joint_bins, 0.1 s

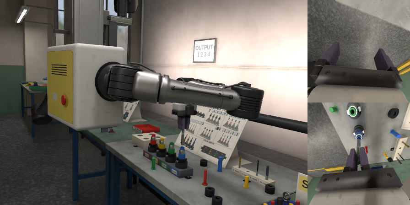R joints 81 41 -83 127 85 -95 5, 396 -137 215, -1 0 -100, 99 -17 -1, 11. L joints -20 53 12 144 60 -110 38, 257 369 118, 0 0 -100, 0 -100 0, 94. Torso joints 350. Base. Camera -395 -918 458, 62 78 -13, 78 -62 4

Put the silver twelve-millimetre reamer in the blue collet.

126 128 127 128 126 129 128 19 128 128 128 128 128 128 128 255 128 128 128 128
